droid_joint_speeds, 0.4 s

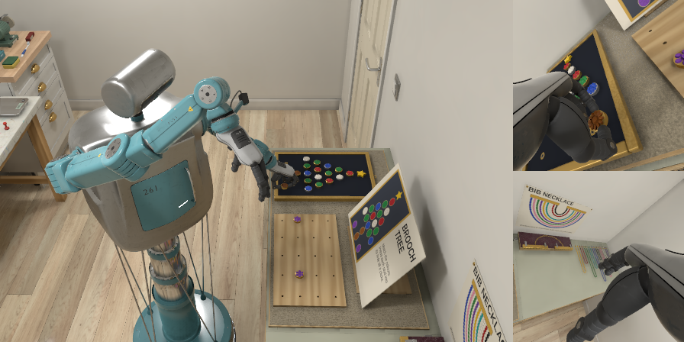R joints 122 -16 -54 37 55 -106 46, 505 56 621, 0 0 -100, 100 0 0, 96, tips 15 -12 123, 21 106 124, 4 106 125. L joints -57 13 35 130 5 -58 59, 114 502 54, 0 -1 -100, -44 -90 0, 14, tips 17 -26 107, 17 -66 108, 7 -44 67. Torso joints 456. Base. Camera 1201 -436 1386, -61 45 -65, 61 79 -3

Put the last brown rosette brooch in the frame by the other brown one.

[0.00, 0.00, 0.00, 0.00, 0.00, 0.00, 0.00, 0.00, 0.000, 0.000, 0.000, 0.000, 0.000, 0.000, 0.000, 0.000, 0.000, 0.12, -0.15, 0.31, -0.15, 0.04, -0.27, 0.25, 0.88, 0.000, 0.000, 0.000, 0.000, 0.000, 0.000, 0.000, 0.000, 0.000, 0.000, 0.000, 0.000, 0.000]
